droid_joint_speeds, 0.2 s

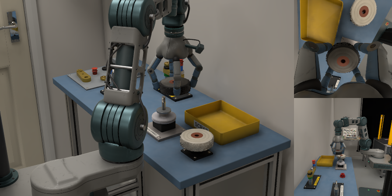R joints -2 -40 15 88 0 77 -116, 513 270 164, 0 0 -100, -93 36 0, 93, tips 0 -56 157, 56 0 157, 0 56 157, -56 0 157. Torso joints 557. Base. Camera -142 -1010 746, 37 84 -40, 91 -41 -3

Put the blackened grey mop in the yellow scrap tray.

[0.07, 0.40, 0.46, -0.47, -0.03, 0.01, -0.04, 0.52, 0.000, 0.000, 0.000, 0.000, 0.000, 0.000, 0.000, 0.000, 0.000, 0.000, 0.000, 0.000, 0.000, 0.000, 0.000, 0.00]
